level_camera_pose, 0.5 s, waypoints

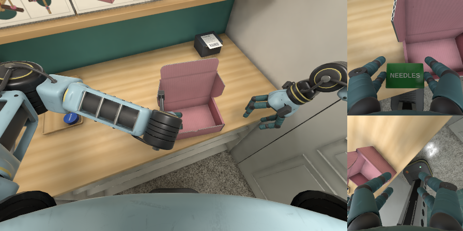R 290 467 266, -37 93 3, 81 34 -49, 54, tips 19 -35 131, 19 35 131, -19 35 131, -19 -35 131. L -38 468 253, -7 84 54, 100 4 7, 78, tips 19 47 131, 19 -47 131, -19 -48 131, -19 49 131. Base. Head 0 60. Camera 583, 0 86 50, 100 0 0
R573617317463593503581534451054t500500500i500500500m500500500r500500500 L490617313493584554600504507078t500500500i500500500m500500500r500500500 B500500500 E500500

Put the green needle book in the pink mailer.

R572617317463593503581534451054t499500500i500501500 L510618324497584555600500504079m500509501r500490500
